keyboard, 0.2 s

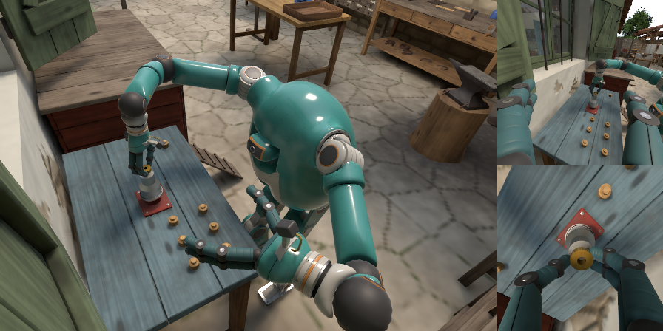R -301 686 709, -2 100 -2, -25 -3 -97, 26, tips 0 -21 145, 12 22 147, -12 22 146. L -15 400 301, -78 7 62, 62 -2 78, 126, tips 0 75 145, 12 -74 147, -12 -74 147. Base. Camera 852, 4 68 73, 100 -6 0

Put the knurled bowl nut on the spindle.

R> f3 i1 l1 x15
